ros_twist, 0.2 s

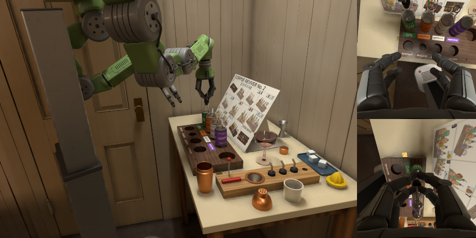R 542 123 198, 0 1 -100, 93 -38 -1, 0, tips 18 -5 146, 18 8 146, -18 10 147, -18 -8 147. L 359 126 216, 40 -13 -91, -31 -95 0, 64, tips 18 40 146, 18 -40 146, -18 -39 146, -18 40 146. Base. Camera -155 -800 529, 46 81 -36, 85 -52 -7

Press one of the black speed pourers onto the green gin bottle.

right_twist: {linear: {x: -0.002, y: 0.000, z: 0.001}, angular: {x: 0.00, y: 0.00, z: 0.00}}
right_gripper: {position: 0.000}
right_thumb: {thumb_x: 0.000, thumb_y: 0.000, thumb_z: 0.000}
right_index: {index_x: 0.000, index_y: 0.000, index_z: 0.000}
right_middle: {middle_x: 0.000, middle_y: 0.000, middle_z: 0.000}
right_ring: {ring_x: 0.000, ring_y: 0.000, ring_z: 0.000}
left_twist: {linear: {x: -0.002, y: 0.000, z: 0.001}, angular: {x: 0.00, y: 0.00, z: 0.00}}
left_gripper: {position: 0.064}
left_thumb: {thumb_x: 0.000, thumb_y: 0.000, thumb_z: 0.000}
left_index: {index_x: 0.000, index_y: 0.000, index_z: 0.000}
left_middle: {middle_x: 0.000, middle_y: 0.000, middle_z: 0.000}
left_ring: {ring_x: 0.000, ring_y: 0.000, ring_z: 0.000}
cmd_vel: {linear: {x: 0.000, y: 0.000}, angular: {z: 0.00}}
